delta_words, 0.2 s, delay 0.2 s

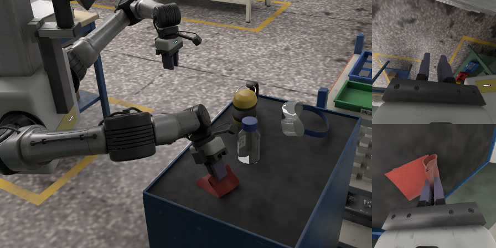R 51 815 992, 37 86 -36, 61 -52 -60, 6. L -88 658 1407, 0 100 0, -48 0 -88, 20. Base. Camera 863, -3 54 84, 100 5 0

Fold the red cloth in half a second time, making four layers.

R left 11 down 14 away 11 tipnear 13 tipright 13 close 6 L right 0 tipaway 0 B500500500
